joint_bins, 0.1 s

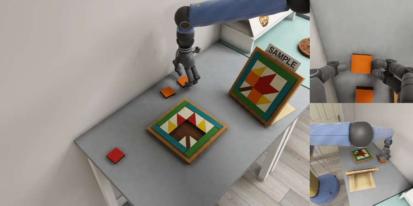R joints 98 34 -118 73 -70 12 -38, 925 -337 27, 1 -1 -100, -98 21 -1, 54, tips 0 -39 163, 15 38 164, -15 37 164. Torso joints 714. Base. Camera 203 460 1045, 52 -43 -74, -68 -73 -6

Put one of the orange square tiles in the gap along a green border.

127 128 128 127 129 128 128 89 128 128 128 128 128 128 128 128 128 128 128 128 128
